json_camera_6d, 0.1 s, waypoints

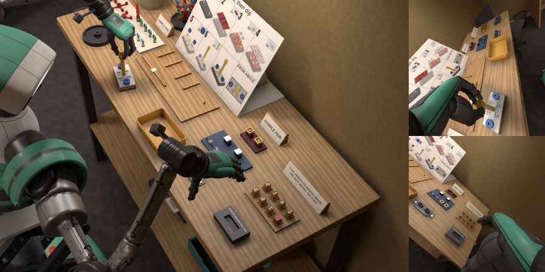R 18 112 1280, -1 66 75, 79 -45 41, 96, tips 15 -12 123, 21 106 124, 4 106 125, -13 107 122, -28 104 102. L -274 -274 1813, -3 66 75, -90 -35 27, 13, tips 16 -31 124, 23 -59 125, 6 -58 124, -10 -43 56, -22 -42 51. Base. Camera 1292, 1 -67 -75
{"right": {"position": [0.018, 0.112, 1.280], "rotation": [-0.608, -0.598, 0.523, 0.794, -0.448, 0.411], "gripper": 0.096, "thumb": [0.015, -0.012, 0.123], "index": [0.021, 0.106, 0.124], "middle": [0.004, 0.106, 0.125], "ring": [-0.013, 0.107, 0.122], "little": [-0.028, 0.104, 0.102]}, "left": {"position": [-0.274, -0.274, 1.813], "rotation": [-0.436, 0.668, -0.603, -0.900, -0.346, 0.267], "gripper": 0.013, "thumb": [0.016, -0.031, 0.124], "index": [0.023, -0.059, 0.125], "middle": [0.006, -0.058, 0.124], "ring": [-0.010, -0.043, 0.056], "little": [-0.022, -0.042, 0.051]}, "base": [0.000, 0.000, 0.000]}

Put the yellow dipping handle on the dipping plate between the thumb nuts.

{"right": {"position": [0.019, 0.111, 1.281], "rotation": [-0.608, -0.598, 0.523, 0.794, -0.447, 0.412], "gripper": 0.096, "thumb": [0.015, -0.012, 0.123], "index": [0.021, 0.106, 0.124], "middle": [0.004, 0.106, 0.125], "ring": [-0.013, 0.107, 0.122], "little": [-0.028, 0.104, 0.102]}, "left": {"position": [-0.271, -0.270, 1.818], "rotation": [-0.676, 0.540, -0.501, -0.736, -0.521, 0.432], "gripper": 0.000, "thumb": [0.017, -0.051, 0.117], "index": [0.021, -0.048, 0.121], "middle": [0.006, -0.051, 0.121], "ring": [-0.010, -0.042, 0.056], "little": [-0.021, -0.041, 0.052]}, "base": [0.000, 0.000, 0.000]}
